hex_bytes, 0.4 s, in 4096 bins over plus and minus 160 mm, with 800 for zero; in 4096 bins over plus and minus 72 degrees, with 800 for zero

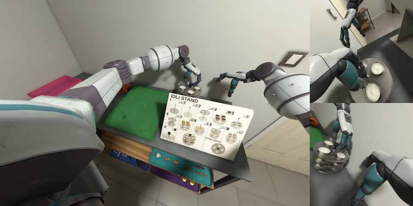R 501 436 625, -6 98 21, -27 -21 94, 119, tips 21 -14 152, 30 130 154, 6 130 154. L 285 455 705, -1 100 0, -99 -1 16, 41, tips 21 -28 153, 33 -89 154, 9 -89 155. Base. Head 42 43. Camera 630, 0 69 73, 100 0 0

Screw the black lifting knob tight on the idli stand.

8008008008008008000008008008008008008008008008008158028008007FF495A70800800800800800800800800800800800800800800
